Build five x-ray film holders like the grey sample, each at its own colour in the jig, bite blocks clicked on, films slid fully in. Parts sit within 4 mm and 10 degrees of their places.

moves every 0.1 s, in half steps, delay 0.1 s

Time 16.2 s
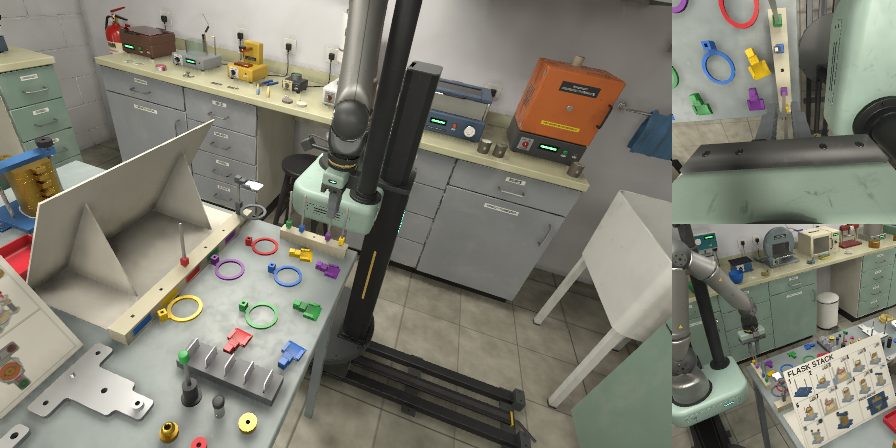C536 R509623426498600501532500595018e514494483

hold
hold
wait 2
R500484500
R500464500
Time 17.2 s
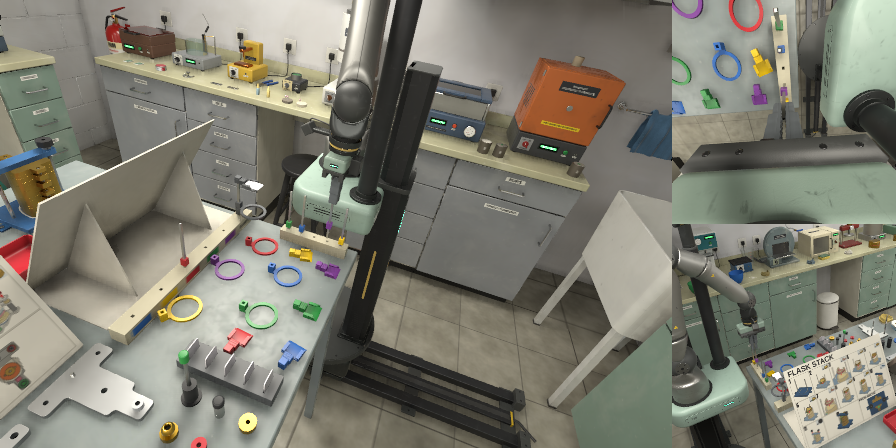C536 R508612426498600501532500595004e517493492

R395468488
R378492489500500500500
R371510491498500499500
R370522493498500499500
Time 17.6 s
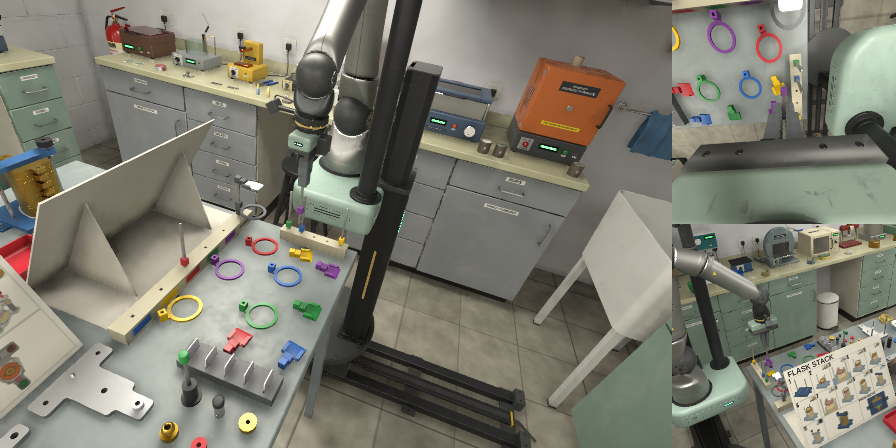C536 R487604424499600501532500595004e514493492

R371530497e445516443
R376536501500500500500e444520445
R393534506
R413530510
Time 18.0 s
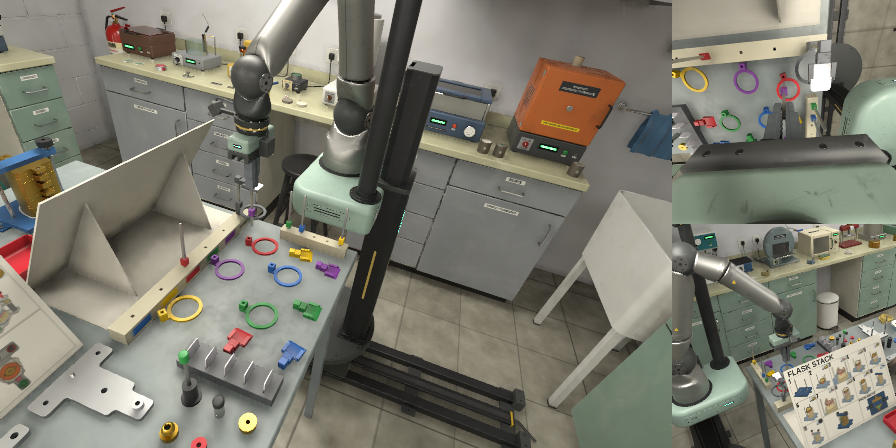C536 R458610423500600500532500595004e502496481

R441520509
R465512506
R484506503
hold
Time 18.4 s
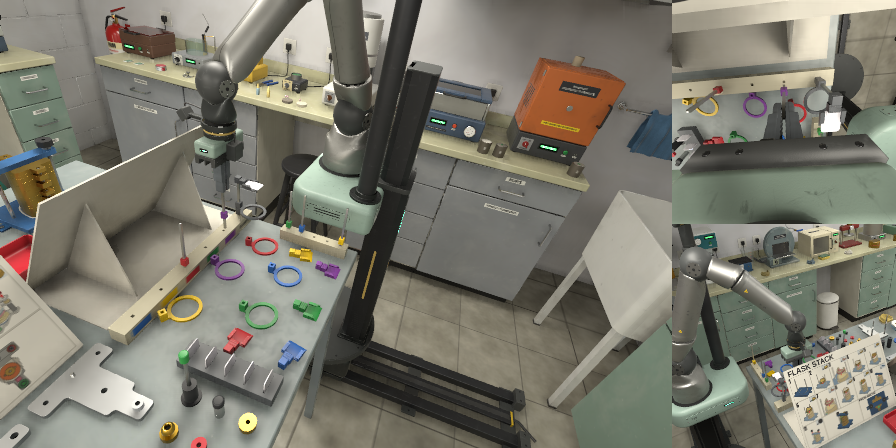C536 R444615425500600500532500595004e494500476

hold
hold
R500504500
R500508500
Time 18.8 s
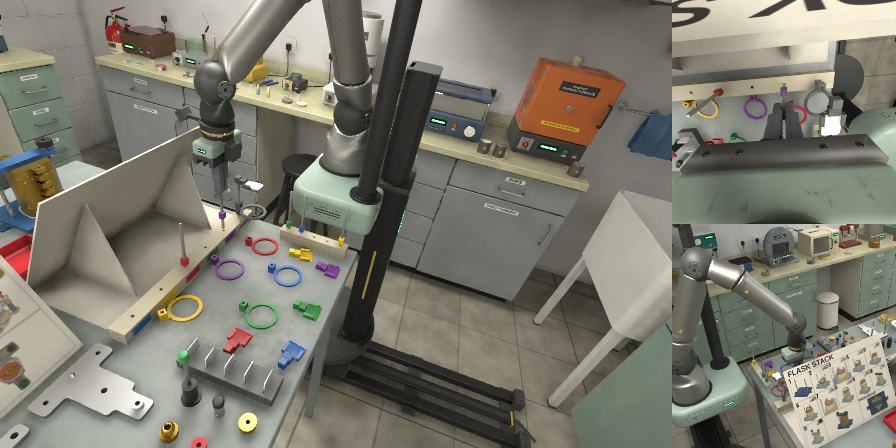C536 R444615426500600500532500595004e494500476

R500512500
R502514501
R500510500
hold
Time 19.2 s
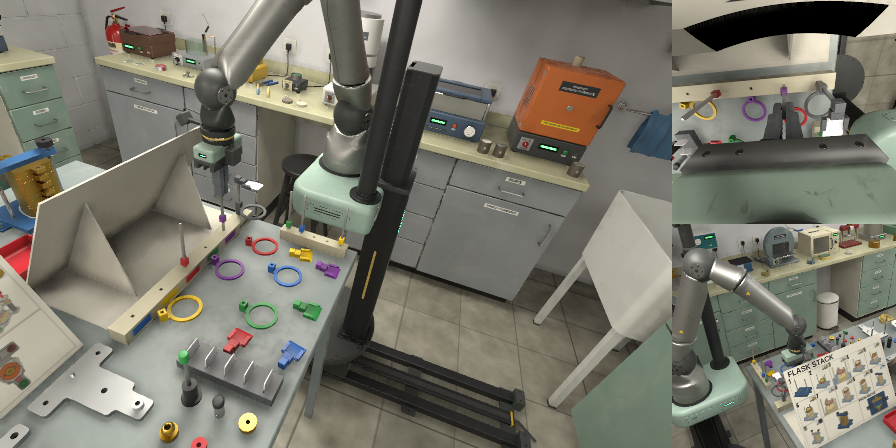C536 R444618426500600500532500595004e493500475

R500500500499500497500
hold
R500500500500500500500
hold
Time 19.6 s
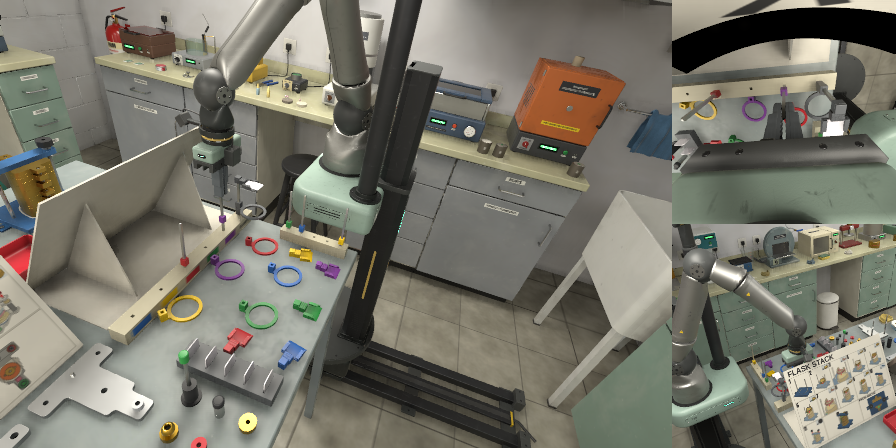C536 R443618426500600500532500595004e492501475

hold
R500510500
R500518500
R500520500
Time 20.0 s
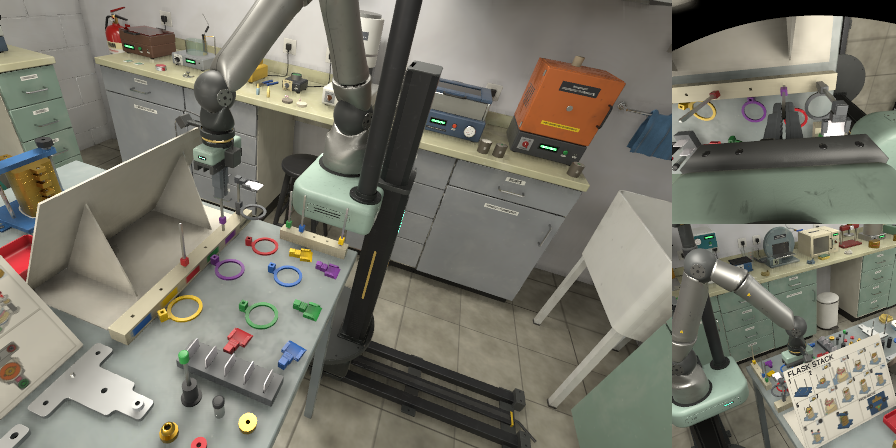C536 R444620426500600500532500595004e492501474

R500516500
R500512500
R500508500
R500504500
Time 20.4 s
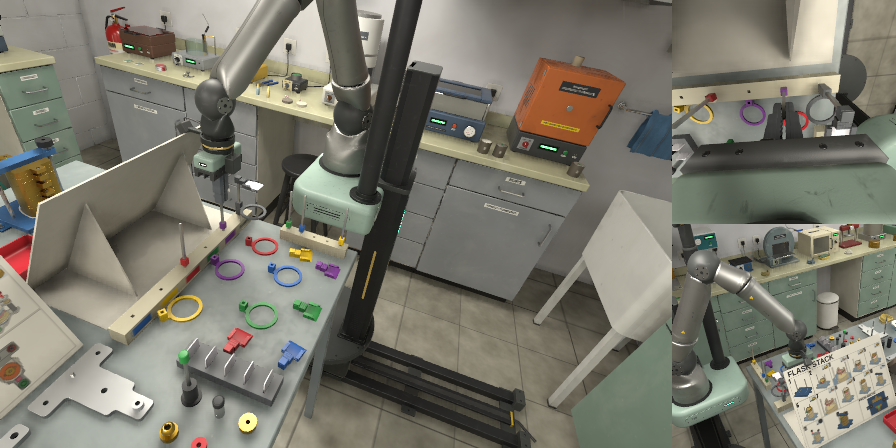C536 R443623426500600500532500595004e490502472

hold
hold
R500502500500500500514
hold
hold
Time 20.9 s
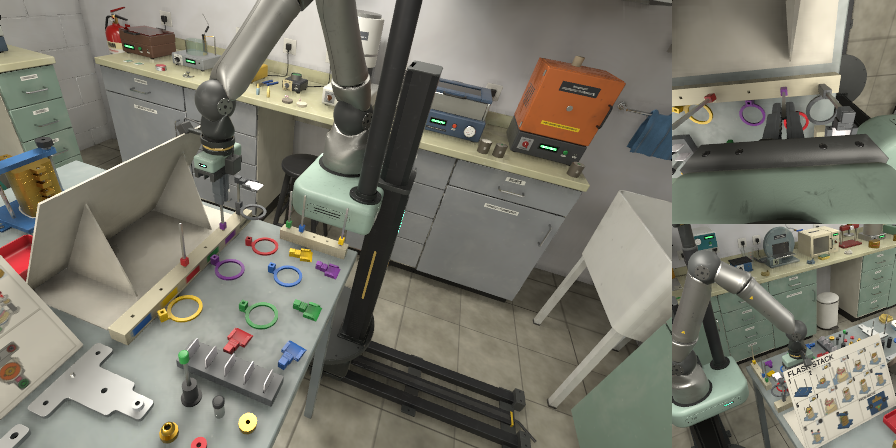C536 R444623426500600500532500595018e490502472

hold
hold
hold
hold
Re494500506
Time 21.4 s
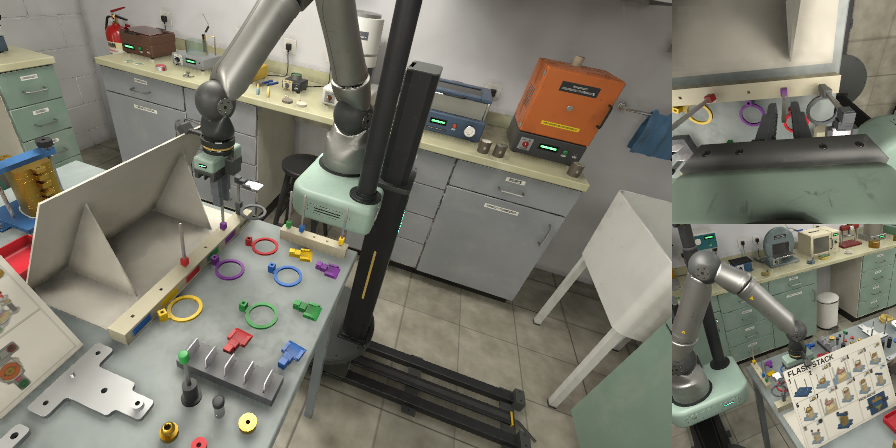C536 R444624426500600500532500595018e490502472

hold
R503498499500500500506e490498512
R516492495499498502500
R532490493501496504500
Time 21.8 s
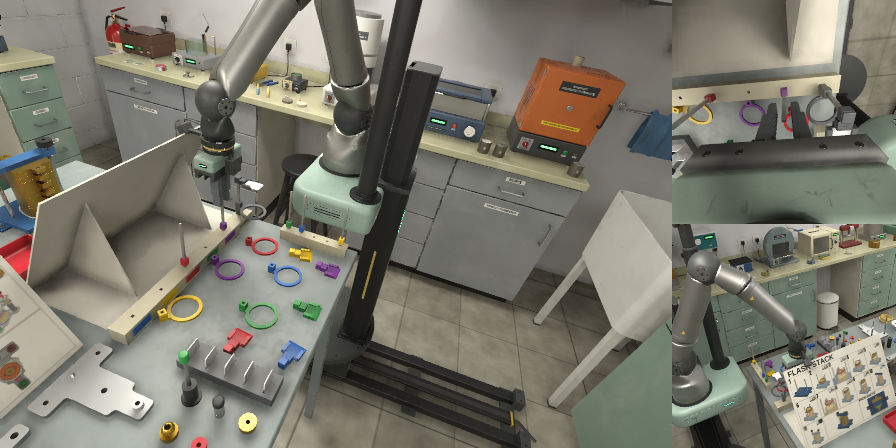C536 R444623425500600500532500595024e488502474

R559500487505490516500
R574514483510484528500
R569538488510480537500
R552560495508478540500e546512447
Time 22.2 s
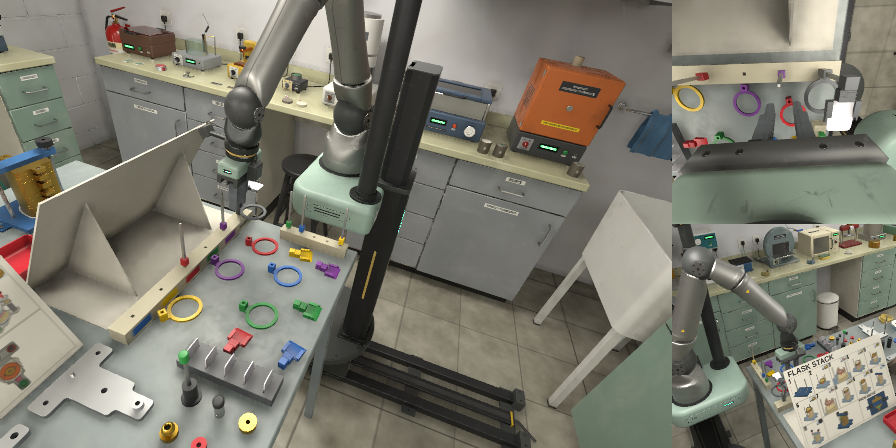C536 R455624423488599503525500597024e497500473

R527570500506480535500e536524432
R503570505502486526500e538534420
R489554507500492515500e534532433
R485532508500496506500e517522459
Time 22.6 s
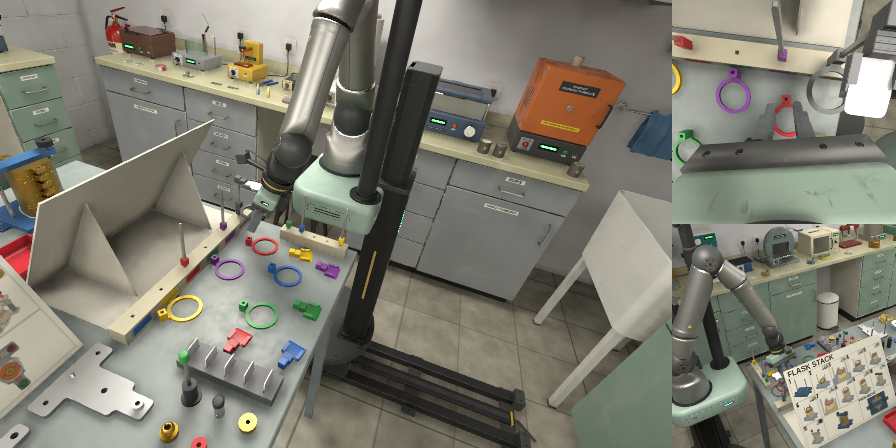C536 R462638423462593504510500599024e506505458

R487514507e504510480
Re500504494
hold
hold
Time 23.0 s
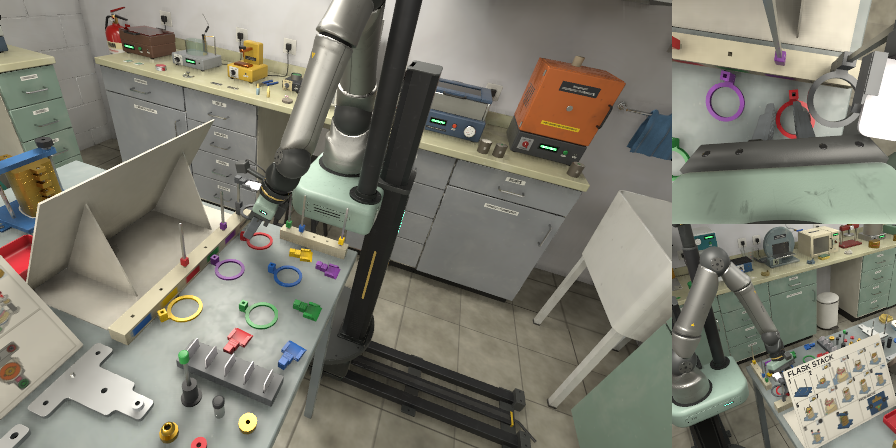C536 R460643424460591503508500600024e508507452

R509490497500500500494
R521476492
R529462488499494497500
R531454487500484492500
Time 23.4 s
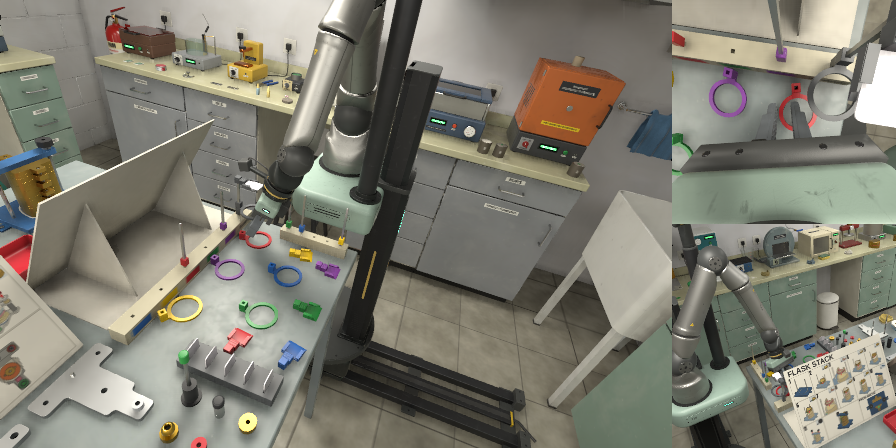C536 R462640423460591503508500600018e509506455

R526454489502470482500
R518458491503458471500
R506466494505452470500
R494478500507450471500
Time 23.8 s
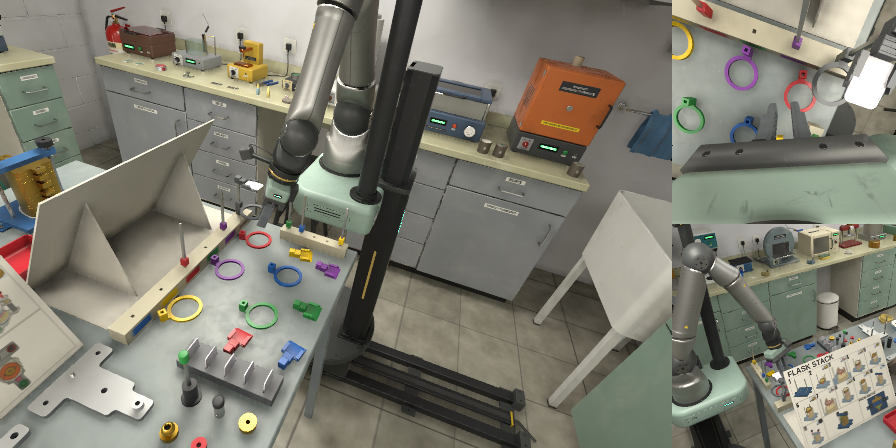C536 R468630421472596497487500599018e504499470

R486486504510452469500
R482500509515448467500
R487522515522436465500
R495540515525434468500
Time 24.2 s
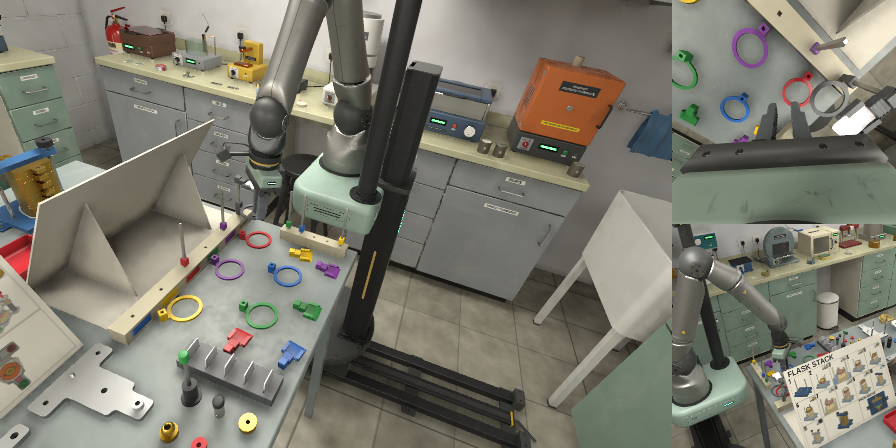C536 R466627422496600499451499587018e492500476

R506548514525442474500
R517552512520458483500
R525552506511476491500
R527544502505490497500
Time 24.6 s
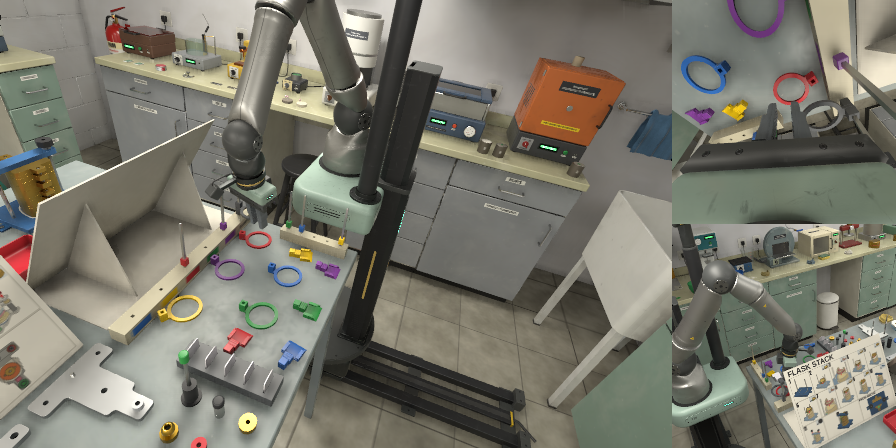C536 R467637425513597518419500558018e477509468

R523532501
R515518500
hold
hold
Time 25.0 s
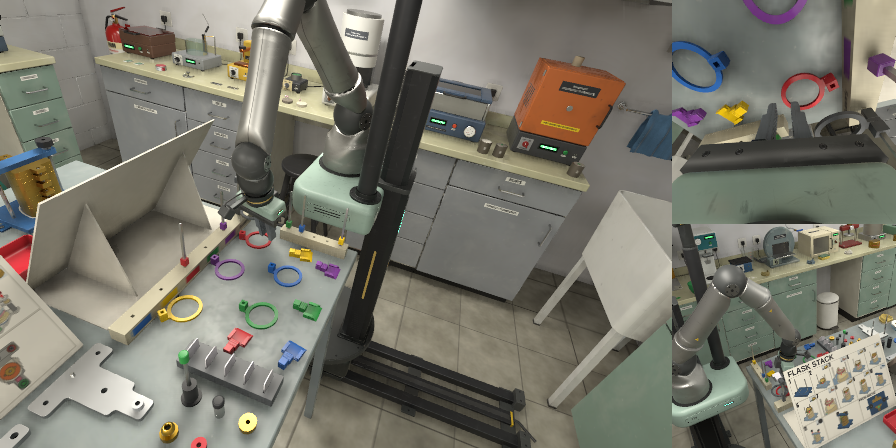C536 R472645425514597521416500555018e475513463

hold
hold
R497512501501500498500
R497522501
R498526499
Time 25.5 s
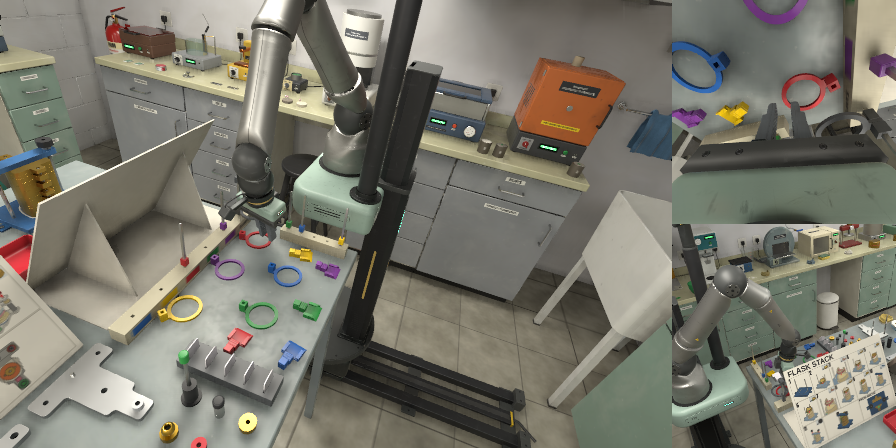C536 R471646425514597521416500555018e474514462

R500524500500502500500
R500516500
R500508500
R500504500
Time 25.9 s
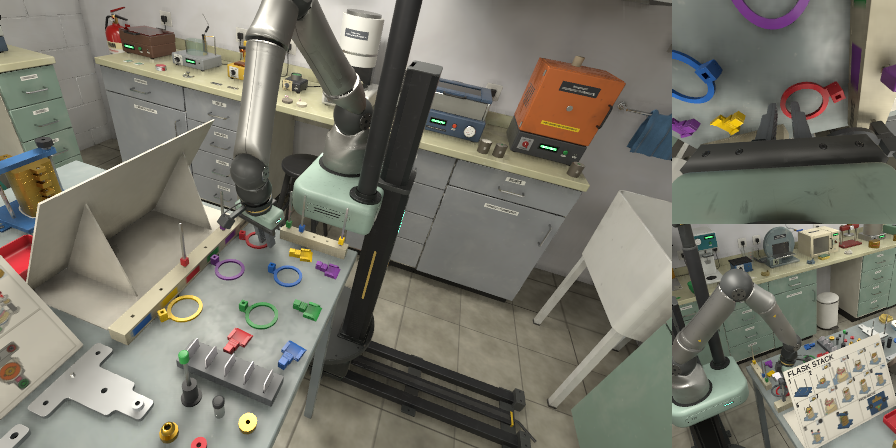C536 R471650425515597522417500555018e472517459

hold
hold
R500500500500500500482
hold
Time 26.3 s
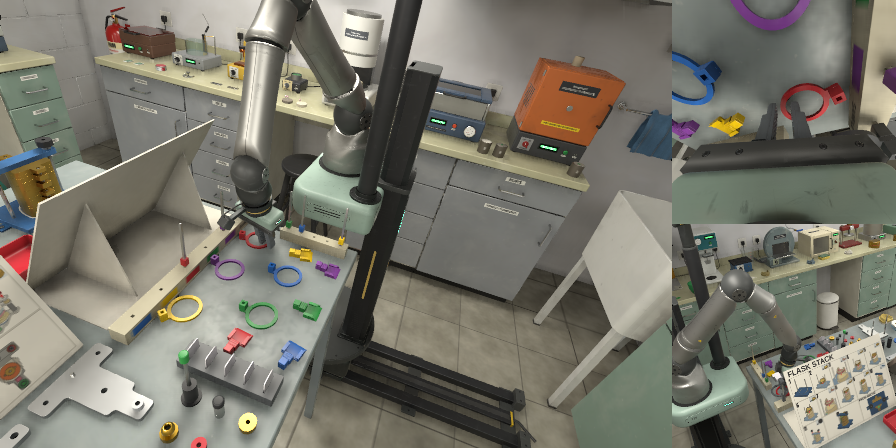C536 R471651425515597521417500555018e472517459

hold
hold
hold
hold
R500486500
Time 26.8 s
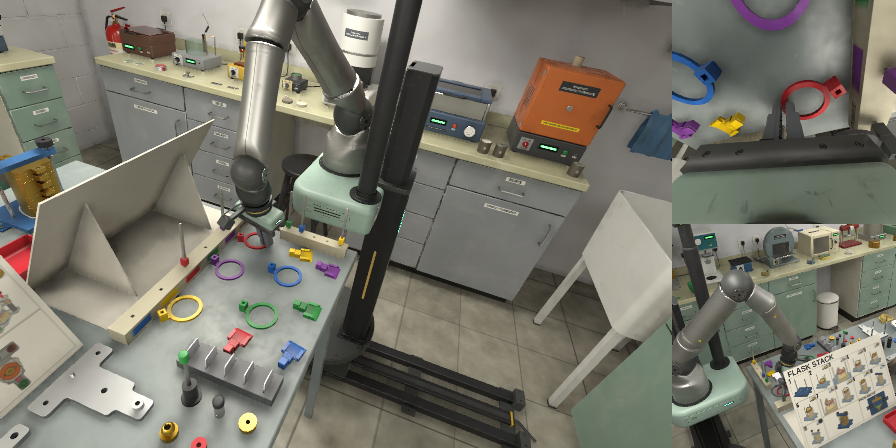C536 R471651425515597522417500555006e472517459

R500470500
R500468500
R500476494
R494486479
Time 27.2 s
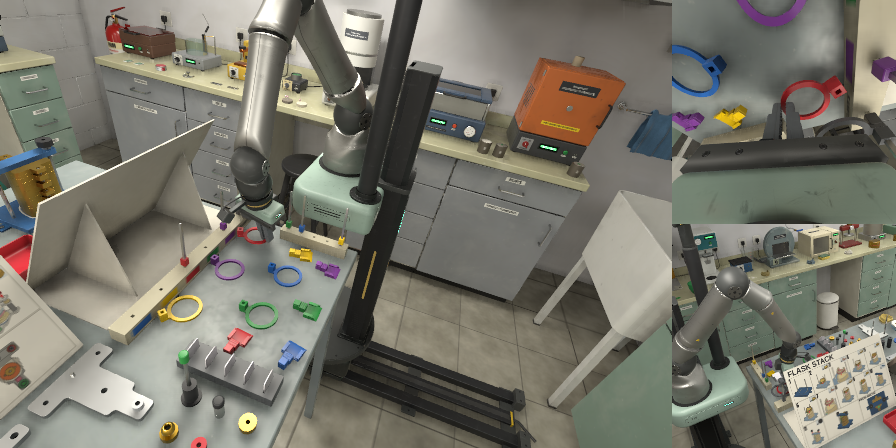C536 R471646425514597521417500555006e474514462

R489494467
R487500460
R487500460
R489486467
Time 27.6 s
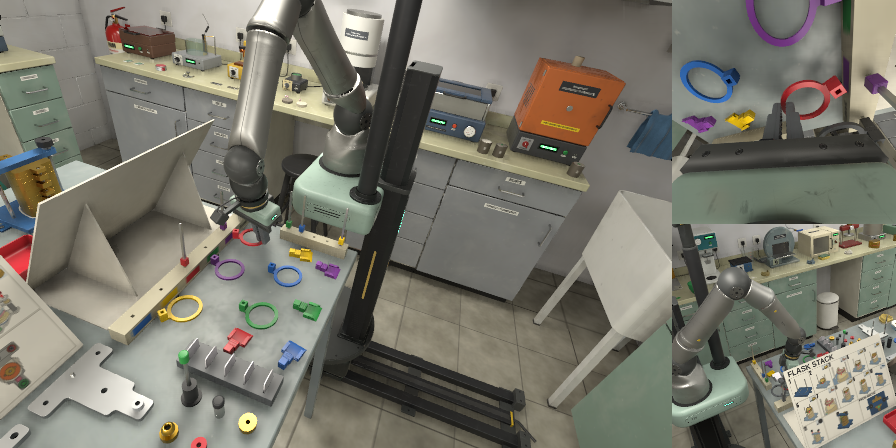C536 R469644419515597522417500555006e473516460

R491470474
R489448461500506500500
R485430441498512499500
R480422424498518499500
